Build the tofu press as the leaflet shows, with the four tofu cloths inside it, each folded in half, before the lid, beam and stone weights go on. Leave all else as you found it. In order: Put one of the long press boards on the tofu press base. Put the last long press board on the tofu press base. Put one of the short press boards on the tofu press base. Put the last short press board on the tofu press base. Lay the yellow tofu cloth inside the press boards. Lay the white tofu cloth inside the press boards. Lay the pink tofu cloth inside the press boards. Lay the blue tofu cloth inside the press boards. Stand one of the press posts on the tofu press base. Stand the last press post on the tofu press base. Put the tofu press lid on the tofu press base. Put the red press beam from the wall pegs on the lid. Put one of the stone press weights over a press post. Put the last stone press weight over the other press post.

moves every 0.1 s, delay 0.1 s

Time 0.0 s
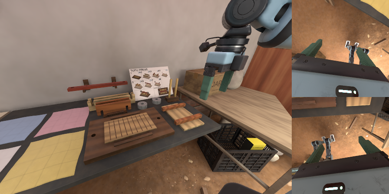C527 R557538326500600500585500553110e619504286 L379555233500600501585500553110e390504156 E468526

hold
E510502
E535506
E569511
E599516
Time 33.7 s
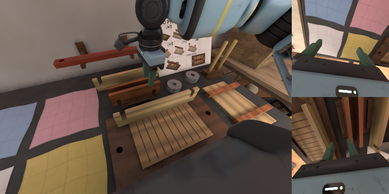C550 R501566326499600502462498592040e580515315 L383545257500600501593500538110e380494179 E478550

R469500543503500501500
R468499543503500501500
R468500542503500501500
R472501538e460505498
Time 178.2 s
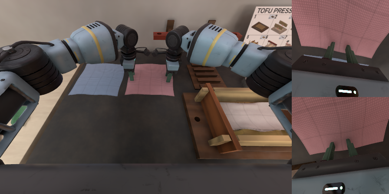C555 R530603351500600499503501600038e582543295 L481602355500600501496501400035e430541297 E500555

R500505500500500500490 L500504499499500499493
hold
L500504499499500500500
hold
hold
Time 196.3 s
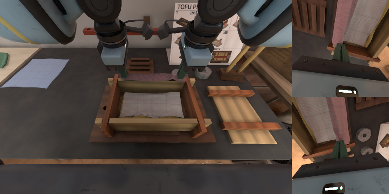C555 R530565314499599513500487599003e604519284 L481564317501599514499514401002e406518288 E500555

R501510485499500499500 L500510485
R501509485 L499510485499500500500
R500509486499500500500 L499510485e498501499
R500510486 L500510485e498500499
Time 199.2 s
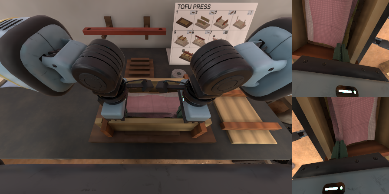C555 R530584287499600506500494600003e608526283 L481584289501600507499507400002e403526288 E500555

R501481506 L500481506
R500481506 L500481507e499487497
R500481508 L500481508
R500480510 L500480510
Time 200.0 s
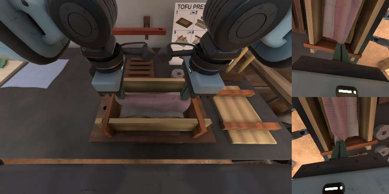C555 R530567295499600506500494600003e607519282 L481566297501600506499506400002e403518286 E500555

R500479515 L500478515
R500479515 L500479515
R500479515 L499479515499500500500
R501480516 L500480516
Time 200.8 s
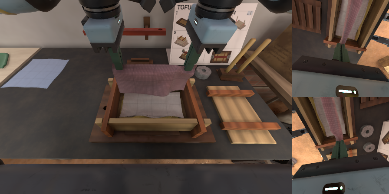C555 R530549310500600504500496600003e602512283 L481549312501600505499505400002e408512286 E500555

R501487521e492493501 L500487521e509492500
R501490521e492493501 L500490521
R500493519501500500500 L500493519
R500497518 L499496518
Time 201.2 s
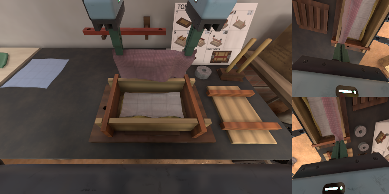C555 R530543319500600504500496600003e598509284 L481543321501600505499505400002e412509287 E500555

R500499517 L500499517
R501500517501500500500 L500501517
R501501517 L500501518501500500500
R500501518 L500501518
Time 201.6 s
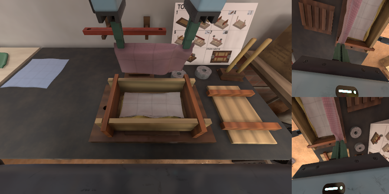C555 R530543326499600504500496600003e594510285 L481542328501600505499505400002e416509288 E500555

R500501518 L500501518
R501501517501501500500 L500501517501499500500
R501501515 L500501514
R500501512501500500500 L500501512
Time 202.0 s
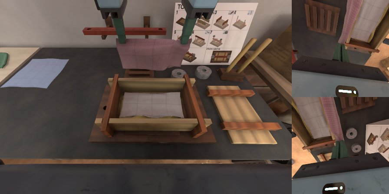C555 R530543334499600505500495600003e591511287 L481543336501600506499506400002e419510289 E500555

hold
R500500502 L500500502
hold
hold
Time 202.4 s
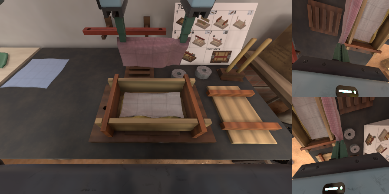C555 R530544336499600506500494600003e589511288 L481543338501600507499507400002e421511290 E500555

hold
hold
hold
hold
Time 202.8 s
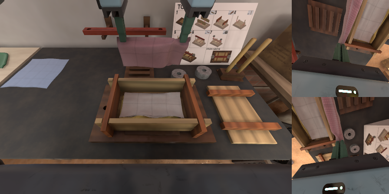C555 R530544336499600506500494600003e589511288 L481543338501600507499507400002e421511290 E500555

hold
hold
hold
hold
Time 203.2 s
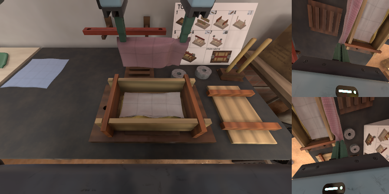C555 R530543336499600506500494600003e589511288 L481543338501600507499507400002e421511290 E500555

hold
hold
hold
R501506500501500500500 L500505500501500500500e497499499
R500511500 L500511500502500500500
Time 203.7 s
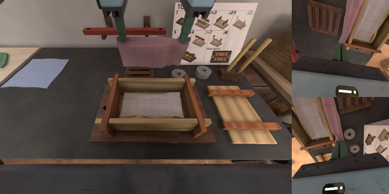C555 R530544336499600506500494600003e589511288 L481543338501600507499507400002e421511290 E500555

R500515500502500500500e506503499 L500515499502500500500
R500517499 L500518499502500500500
R501518499502500500500 L500518499502500500500
R500518499502500500500 L500518499502500500500
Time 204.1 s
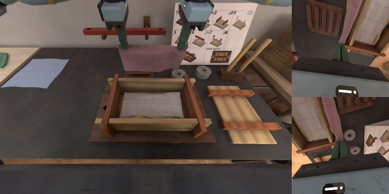C555 R530551336499600508500492600003e592513288 L481550338501599510499510401002e418513290 E500555

R500516495502500500500 L500515496502500500500
R500513491502500500500 L499513491502500500500
R500510487502500500500 L499511486
R500509483 L500510484501500501500
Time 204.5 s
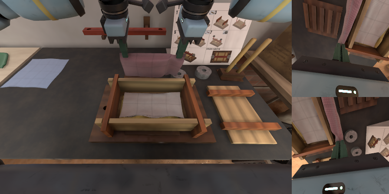C555 R530557333499599512500488599003e595516288 L481557335501599513499513401002e415516290 E500555

R500509482501500500500 L500508483501500500500e489499496
R500509482 L500508482501500500500
R500508482501500500500 L499508482501500500500
R500509483e507499496 L499510482501500500500
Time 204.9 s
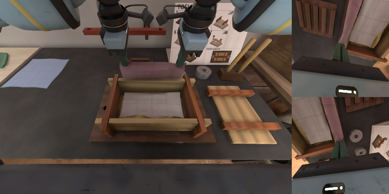C555 R530561325499599513500487599003e599518286 L481560328501599515499515401002e411517289 E500555

R500510484501500500500 L500510484
R500511485 L500511485
R501512487 L500513487501500500500
R500513488501500500500 L499514488
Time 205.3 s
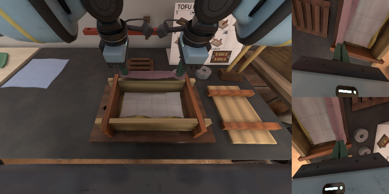C555 R530566318499599515500485599003e603519285 L481565321501599516499516401002e407518288 E500555

R500514489 L499514489
R500514489 L500513489
R500514489 L500514490501500501500
R500514490 L500515490
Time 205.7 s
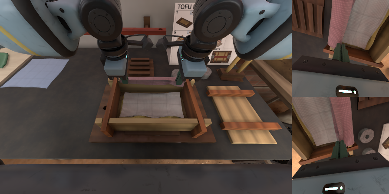C555 R530572313499599516500484599003e605521284 L481571316501599517499517401002e405521288 E500555

R500515491501500499500 L500515490
R500514491 L499514492e496502499
R500513492500500500500 L499513492e498503500
R501513492 L500513492e498504501
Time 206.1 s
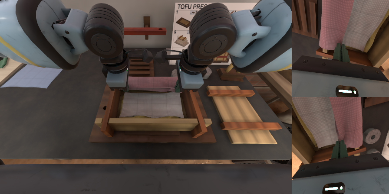C555 R530578309500599517500483599003e606524284 L481577312501598518499518402002e405523288 E500555

R500514492 L500514492e497506500
R500514492 L500513493
R500511491 L500511492
R500508491 L500509490
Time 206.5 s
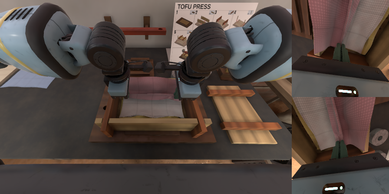C555 R530583306500599516500484599003e607527284 L481583308501598517499517402002e404525288 E500555

R500507489 L499507488
R500506488 L499505488
R500504487e501498499 L500504488
R501503488 L500503488
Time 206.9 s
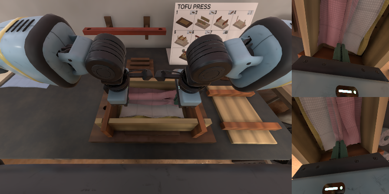C555 R530586301500599516500484599003e607529284 L481586303501598517499517402002e403527288 E500555

R501501489 L500502488
R500501489 L499501489
R500500490 L499500490
R500500490 L500500490
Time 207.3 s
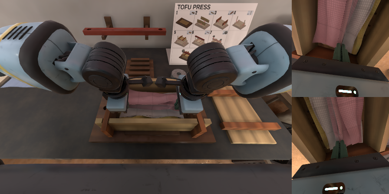C555 R530587296500599516500484599003e608528284 L481587298501598517499517402002e403528289 E500555

R500500490 L500500490
R500500490 L500500490
R500500490 L499500490
R500500490 L500500490
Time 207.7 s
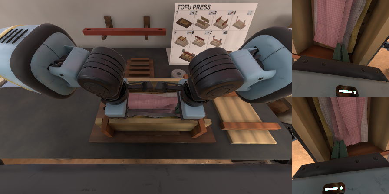C555 R530587292500599516500484599003e608528284 L481587294501598517499517402002e403527289 E500555

R500500490 L500500490
R500500491 L500500492
L499500495
hold
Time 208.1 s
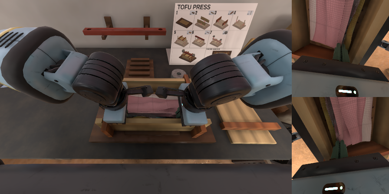C555 R530587288500599516500484599003e607528284 L481587290501598517499517402002e404527289 E500555

R501500500
L500500500
R500499500 L500499500
R500495500 L500495501
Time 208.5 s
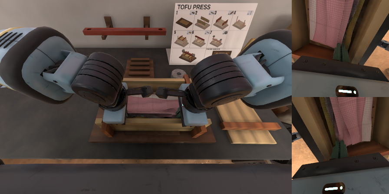C555 R530587288500599516500484599003e607528284 L481587290501599517499517401002e404527289 E500555

R500490501499500500500 L500490501499500500500
R500485502 L500486502
R500483502499500500500e500495500 L499483502499500500500e498488497
R500483503498500500500e500488497 L499483502499500500500
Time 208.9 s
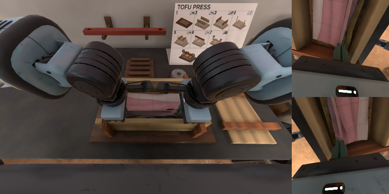C555 R530582288499599515500485599003e608526283 L481582291501599516499516401002e403525288 E500555

R501483504 L500483503498500500500
R501482505499500500500 L500482506
R501482507498500500500 L500481508498500500500
R500481510 L500481510
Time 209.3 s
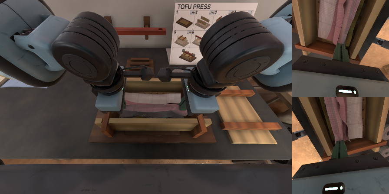C555 R530574290499599513500487599003e608522282 L481574292501599514499514401002e403521287 E500555

R500480511498500499500 L499480511499500501500
R500479512 L499480512498500501500
R500480513499500500500 L500480512
R501480513498500500500 L500480512499500500500
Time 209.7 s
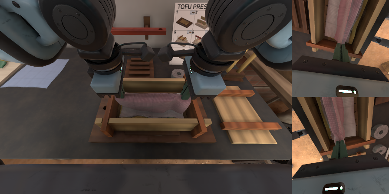C555 R530565295500599510500490599003e607518282 L481565297501599511499511401002e403518286 E500555

R501480512e497490498 L500479512499500500500e502488498
R501480512499500500500e496490499 L500480513498500500500
R500480513499500500500e495491500 L500481513
R500482514498500500500 L500482514499500500500
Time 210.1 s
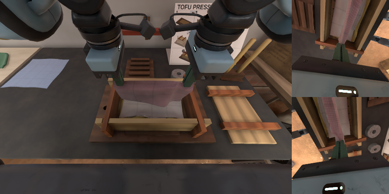C555 R530557301499600507500493600003e606515282 L481557303501600508499508400002e405514286 E500555

R500482515 L499482515499500500500
R501484516 L500483516499500500500
R501485518499500499500 L500484517499500501500
R501486519 L500486519
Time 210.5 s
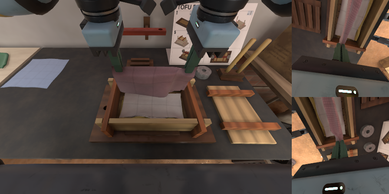C555 R530549307499600506500494600003e603512282 L481549310501600507499507400002e407511286 E500555

R500488520 L500488520499500500500
R500490520 L500490520
R501491520500501500500 L500492520
R501494519e493497502 L500495518
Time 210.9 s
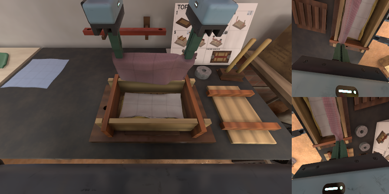C555 R530544316500600505500495600003e599511284 L481544318501600505499505400002e411510287 E500555

R501497517e493497502 L500497517
R500499517e492498503 L500499517
R500500517 L500500517
R500501517501500500500 L500501518
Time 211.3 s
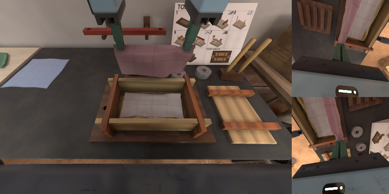C555 R530543324500600504500496600003e595510285 L481542326501600505499505400002e415510288 E500555

R501502518 L500501518501500500500e507498501
R501501518 L500501518
R500501517501500500500 L500500517
R500501515 L500501515501499500500
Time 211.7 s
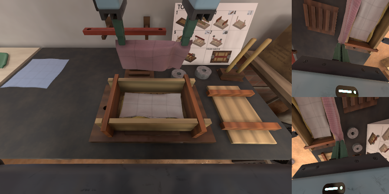C555 R530543332499600505500495600003e592511287 L481543334501600506499506400002e418510289 E500555

R500501512 L500501512
R501501506
L500500502
R500500500
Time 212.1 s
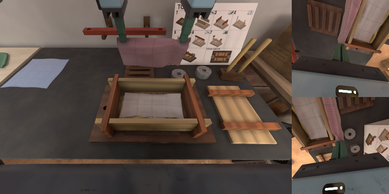C555 R530544336500600506500494600003e590511288 L481543338501600507500507400002e421510290 E500555

hold
hold
hold
hold
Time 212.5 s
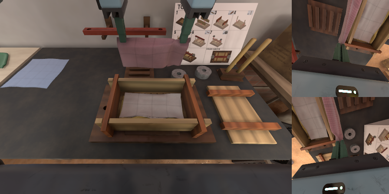C555 R530544336500600506500494600003e590511288 L481543338501600507500507400002e421510290 E500555

hold
hold
hold
hold
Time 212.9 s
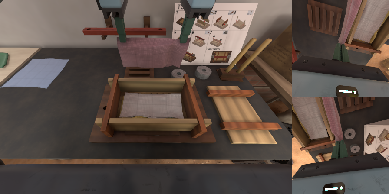C555 R530544336500600506500494600003e590511288 L481543338501600507500507400002e421510290 E500555

hold
hold
hold
hold
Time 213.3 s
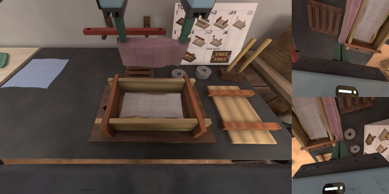C555 R530544336499600506500494600003e590511288 L481543338501600507500507400002e421510290 E500555

hold
hold
hold
hold
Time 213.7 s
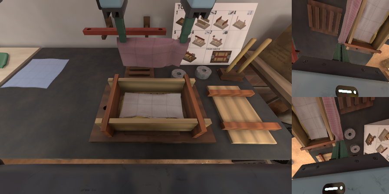C555 R530544336499600506500494600003e590511288 L481543338501600507500507400002e421510290 E500555

hold
hold
hold
hold
R500505500501500500500 L500505500501500500500
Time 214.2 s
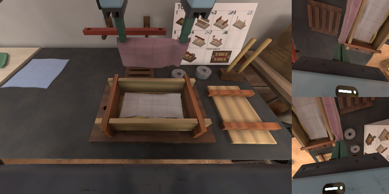C555 R530544336499600506500494600003e590511288 L481543338501600507500507400002e421510290 E500555

R500510500 L500511499
R500515500502500500500 L500515499502500500500
R500516500502500500500 L500516500
R501517499502500500500e507505499 L500517500502500500500
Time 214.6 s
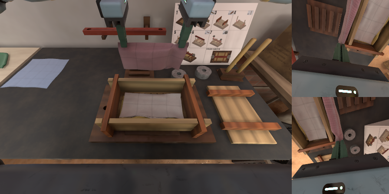C555 R530549336500600508500492600003e591513288 L481548337501600509499509400002e419512290 E500555

R500517498502500500500 L499517499502500500500
R500515495502500500500 L499515496502500500500
R500513492 L500513492e492501498
R500510488501500500500 L500511487501500500500e491501498
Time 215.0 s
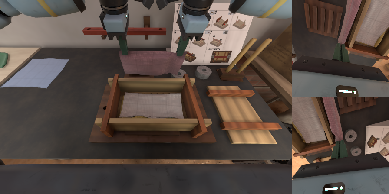C555 R530555334500599511500489599003e594516288 L481555336501599512499512401002e416516290 E500555

R500508484 L500508483e490503498
R500507482 L499507482e489502497
R500507482500500500500 L499506482500500500500
R500506482501500500500 L499506482501500501500
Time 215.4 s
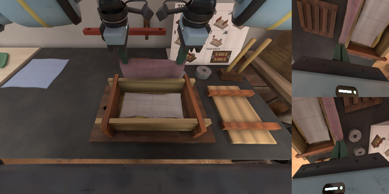C555 R530559327500599512500488599003e598517287 L481559329501599513499513401002e412517289 E500555

R500507482 L500507482
R500507482 L500508482500500500500
R500508482 L499508483
R500508483 L499508484
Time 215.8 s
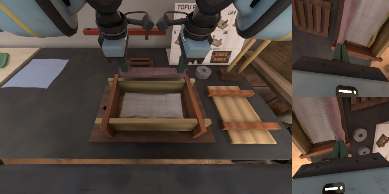C555 R530562319499599513500487599003e602519285 L481562321501599514499514401002e408518289 E500555

R501508485 L500508484
R501509486 L500509485
R500510485e505500497 L500510486
R500510485 L499510486e497502499
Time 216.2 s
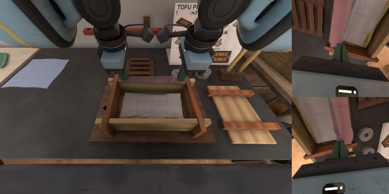C555 R530566312499599513500487599003e604520284 L481566315501599514499514401002e406519288 E500555

R500509486 L499509485e495500498
R500509486499500500500 L500509485
R500510485 L500510485
R500510485 L499510486499500500500
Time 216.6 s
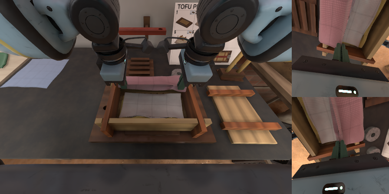C555 R530570306499599512500488599003e606520283 L481570308501599514499514401002e404520287 E500555

R500510486 L499510486
R500509486 L500510485
R500509485 L500510486
R500510486 L500509487
